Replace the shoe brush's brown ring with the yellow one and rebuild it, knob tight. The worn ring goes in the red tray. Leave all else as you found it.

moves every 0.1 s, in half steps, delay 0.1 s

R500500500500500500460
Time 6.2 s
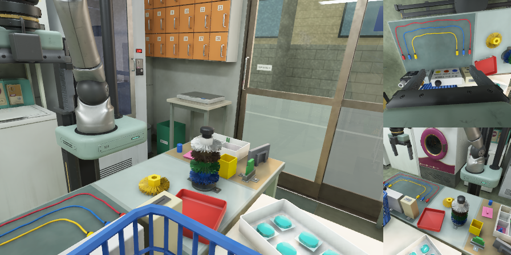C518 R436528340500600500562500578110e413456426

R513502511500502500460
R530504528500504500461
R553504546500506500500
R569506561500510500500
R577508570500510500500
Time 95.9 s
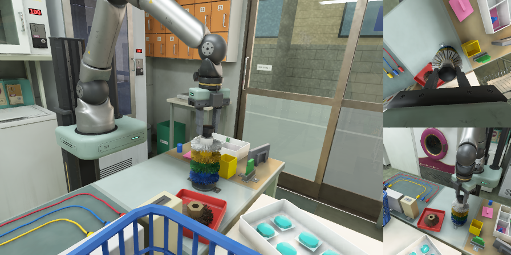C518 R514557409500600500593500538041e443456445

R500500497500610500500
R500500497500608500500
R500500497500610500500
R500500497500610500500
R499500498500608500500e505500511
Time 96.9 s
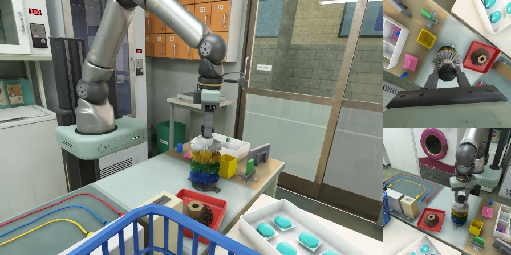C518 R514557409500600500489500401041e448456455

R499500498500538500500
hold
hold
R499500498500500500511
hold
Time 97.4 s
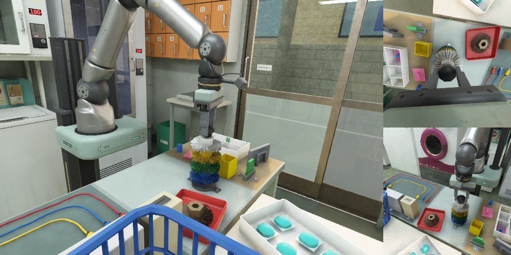C518 R514557409500600500458500409041e449456456

R500500500
hold
R501500502500494500500
R500500500500474500500
R500500500500448500500
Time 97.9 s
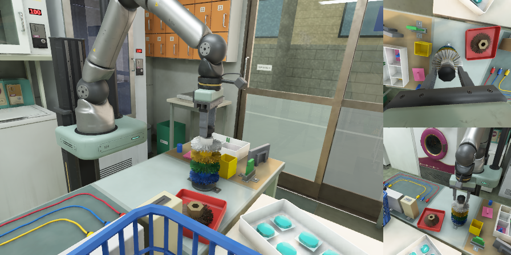C518 R514557409500600500460500409052e449456456

R500500500500420500500
R500500500500400500500
R500500500500392500500
R500500500500392500500
R500500500500390500500
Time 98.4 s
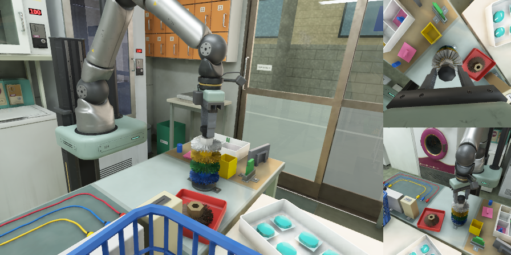C518 R514557409500600500535500406052e447456453

R500500500500390500500
R500500500500392500500
R500500500500392500500
R500500500500392500500
R500500500501392502500e487502475
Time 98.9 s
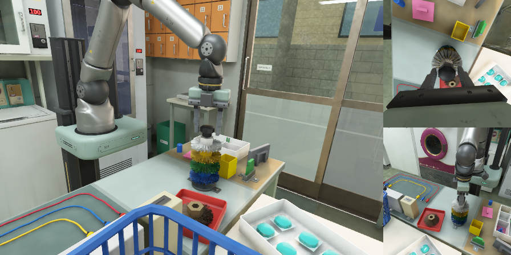C518 R514557409500600500598500482052e444456448

R500500500501390502500
R500500500502390499500
R501500502502392499500
R500500500500392500500
R499500498500390500500
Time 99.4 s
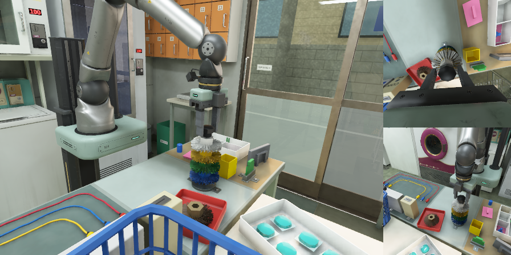C518 R514557409500600500565500576052e441456442

R500500500500390500500
R500500500500392500500
R500500500500390500500
R500500500500390500500
R500500500500392500500
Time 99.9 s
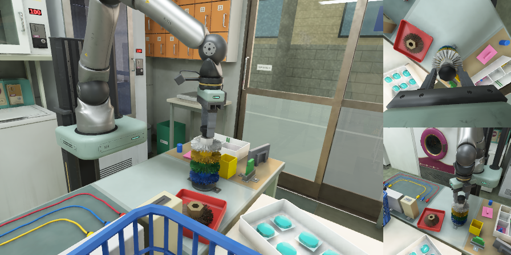C518 R514557409500600500468500595052e438457437

R500500500500392500500
R500500500500392500500e484510467
R500500500500392500500
R499502498502390499500
R500500500502390499500
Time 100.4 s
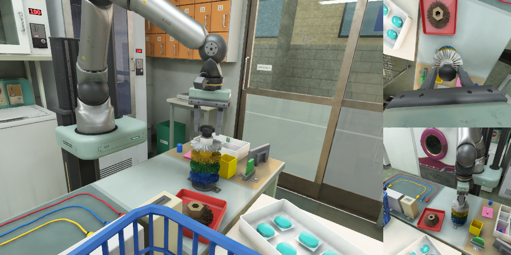C518 R514557409500600500402500521052e435460429

R500500500500392500500
R500500500500392500500
R500500500500394500500
R500500500500410500500
R500500500500432500500
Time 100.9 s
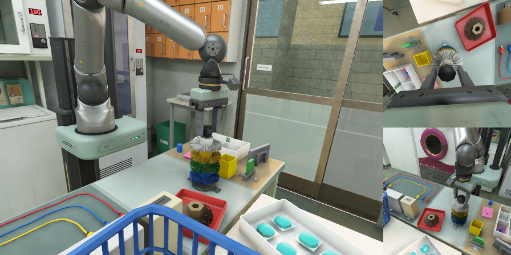C518 R514557409500600500432500427052e431464421

R500502500500464500500
hold
hold
R500500500502500499500
hold
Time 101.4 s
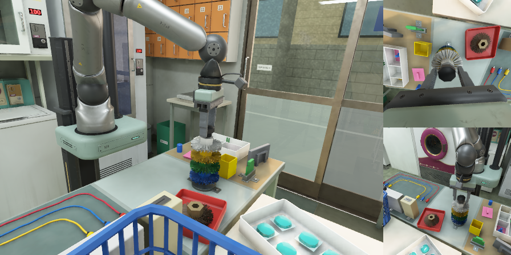C518 R514557409500600500458500409052e430465418

R500500500500500500500
R500500500500500500460
R500500500500500500460
R499500498500500500460
hold
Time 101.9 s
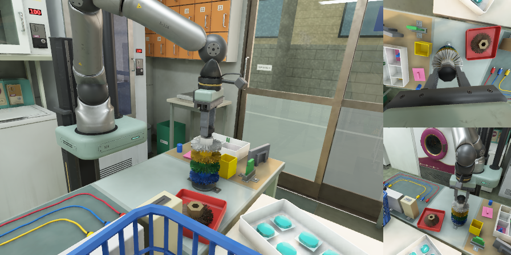C518 R514557409500600500459500409041e430465418

R500500500500504500500
R500500500500526500500
R500500500500554500500
R499500498500580500500
R499500498500600500500
R500500500500608500500
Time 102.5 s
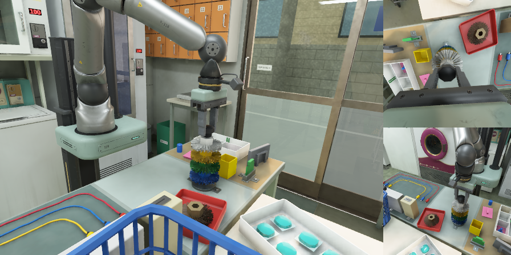C518 R514557409500600500428500430041e431463422

R500500500500608500500
R500500500500608500500
R500500500500610500500
R500500500500610500500
R500500500501608502500
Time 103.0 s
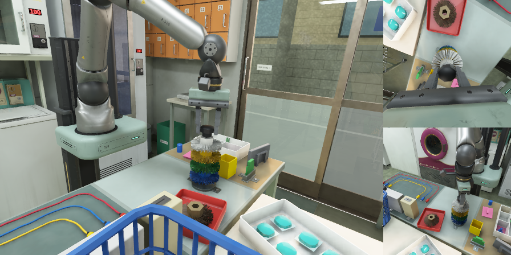C518 R514557409501600500403500526041e435459431

R500500500501608502500
R500500500501610502500e510496517
R500500500501610502500
R502500499501608502500
R502500499501608502500
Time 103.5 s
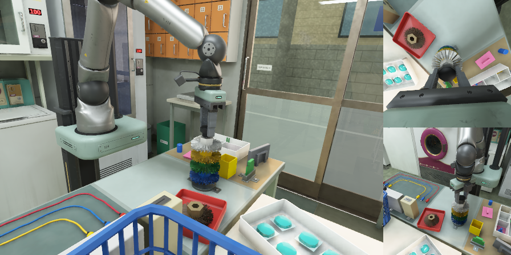C518 R514557409500600500474500596041e438457437

R502500499500610500500
R502500499500610500500
R502500499500610500500
R502500499500608500500
R500500497500608500500
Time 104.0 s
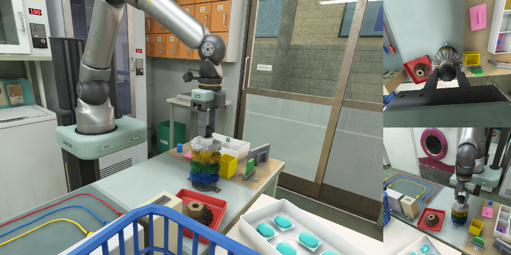C518 R514557409500600500570500572041e442456443

R500500497500610500500
R500500497500610500500
R500500497500610500500
R500500497500608500500
R500500497500610500500
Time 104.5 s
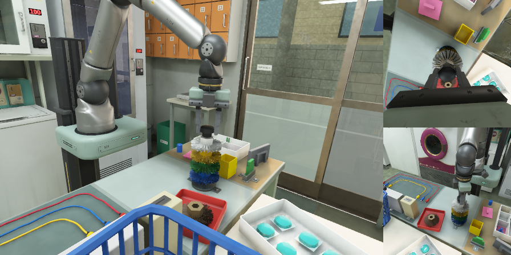C518 R514557409500600500597500476041e445456449

R500500497500610500500e507500510
R499500498500610500500
R499500498500608500500
R499500498500608500500
R499500498500606500500
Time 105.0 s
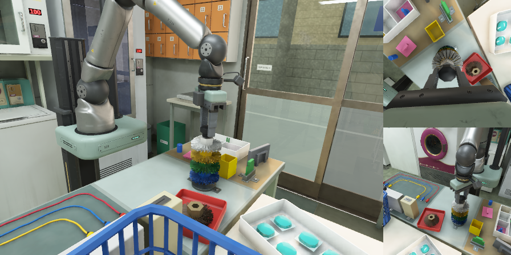C518 R514557409500600500529500404041e447456453

R499500498500590500500
R499500498500568500500
R499500498500536500500
R499500498500512500500
hold
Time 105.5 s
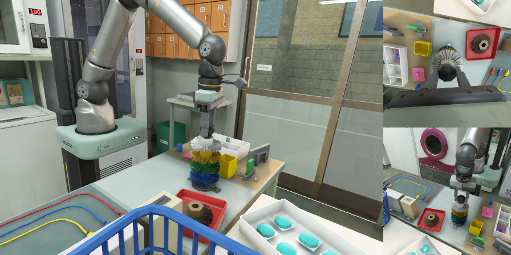C518 R514557409500600500459500409041e450456456

hold
R499500498500498500511
hold
hold
hold
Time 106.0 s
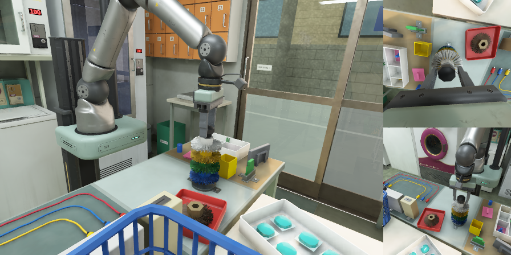C518 R514557409500600500458500409052e449456456

R501500502500496500500
R500500500500474500500
R500500500500448500500
R500500500500420500500
R501500502500400500500
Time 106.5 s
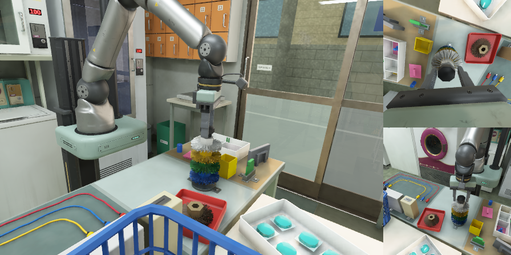C518 R514557409500600500478500403052e449456455

R500500500500392500500
R500500500500392500500
R500500500500390500500
R500500500500390500500
R500498500500392500500
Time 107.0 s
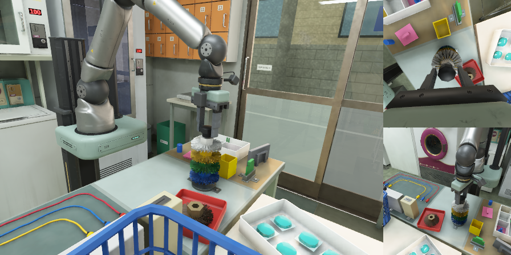C518 R514557409500600500570500428052e446456451

R500498500500392500500
R500500500501390502500
R500502500501390502500
R500500500500392500500e485502476
R500500500502392499500
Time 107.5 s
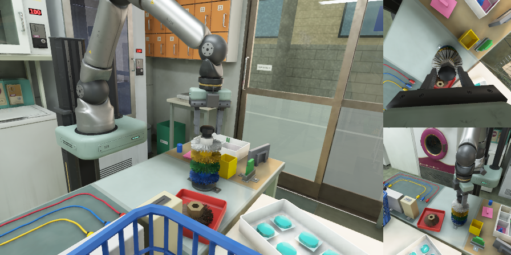C518 R514557409500600500597500524052e444456446

R499500498502390499500
R500500500500390500500
R500500500500390500500
R500502500500392500500
R500500500500392500500
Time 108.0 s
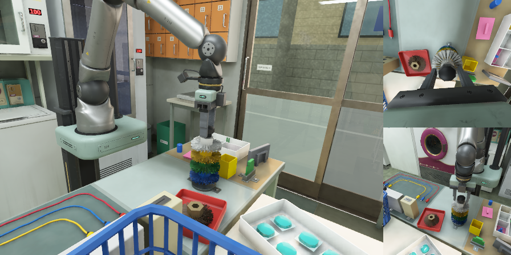C518 R514557409500600500529500596052e440457440

R500498500500392500500
R500500500500390500500
R500502500500390500500
R500500500500392500500
R500500500500392500500e485510469
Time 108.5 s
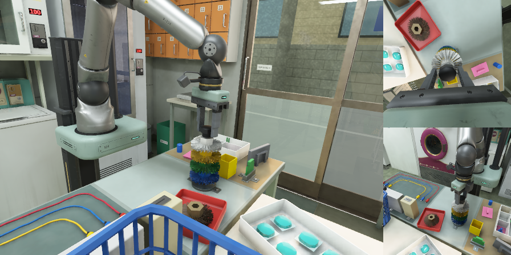C518 R514557409500600500432500573052e437458435

R500500500500392500500
R500500500500390500500
R500500500502390499500
R500502500502392499500
R500500500500390500500
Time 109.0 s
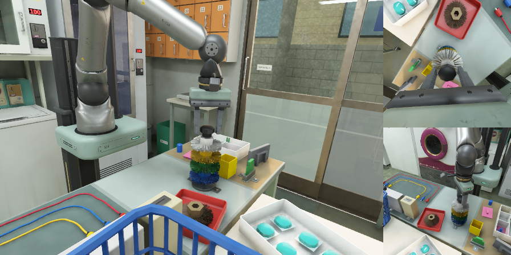C518 R514557409500600500402500479052e433461426

R500500500500394500500
R500500500500412500500
R500500500500434500500
R501500502500464500500
R500500500500488500500
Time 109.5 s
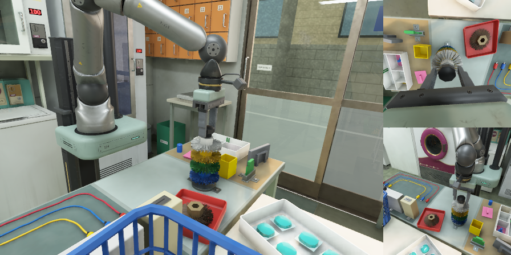C518 R514557409500600500454500411052e431465419

hold
hold
R500500500500502500460
R500500500500500500460
R500500500500500500460
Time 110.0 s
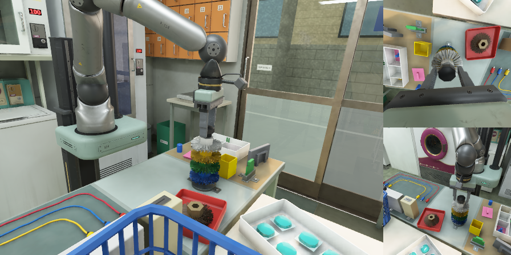C518 R514557409500600500458500409052e430465418

R500500500500500500490
R500500500500504500490
R500500500500528500490
R500500500500556500500
R500502500500580500500
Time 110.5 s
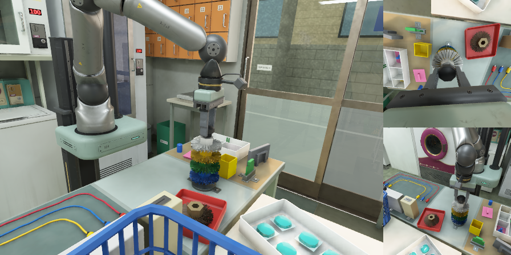C518 R514557409500600500450500413041e431465419

R500500500500600500500
R500502500500608500500
R500502500500608500500
R500502500500608500500
R500502500500610500500
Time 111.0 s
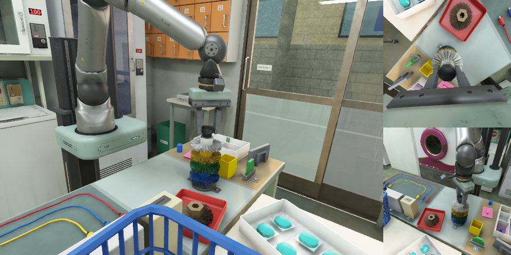C518 R514557409500600500401500486041e434460428

R500502500500610500500e511492522
R500502500500610500500
R500502500500608500500
R500502500500608500500
R502502499500608500500
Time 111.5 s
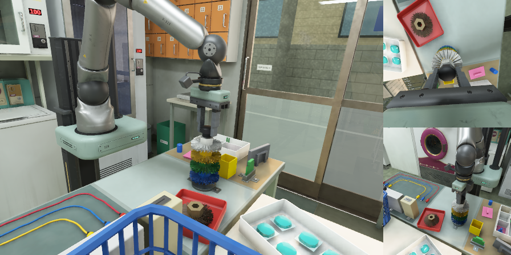C518 R514557409500600500438500578041e437458435

R502502499500610500500
R502502499500610500500
R502502499501608502500
R502502499501608502500
R502502499500610500500
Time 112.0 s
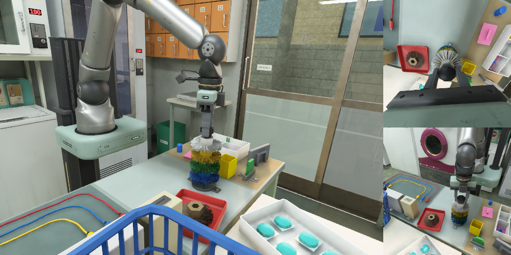C518 R514557409500600500536500593041e441456441

R502502499500610500500
R500502497500608500500
R500502497500608500500
R500502497500610500500
R500502497500610500500
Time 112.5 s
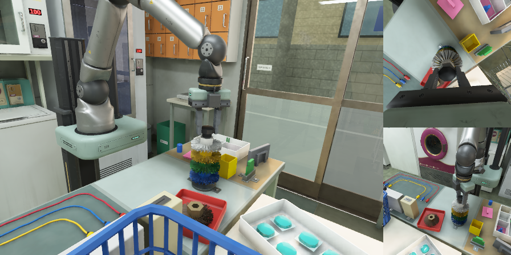C518 R514557409500600500599500517041e444456447

R500502497500610500500e507500510
R499502498500608500500
R499502498500608500500
R499502498501610502500
R499502498501606502500
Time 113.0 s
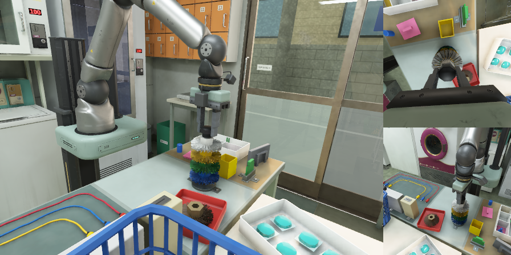C518 R514557409500600500564500424041e446456451

R499502498500590500500
R499502498500570500500
R499500498500540500500
hold
hold
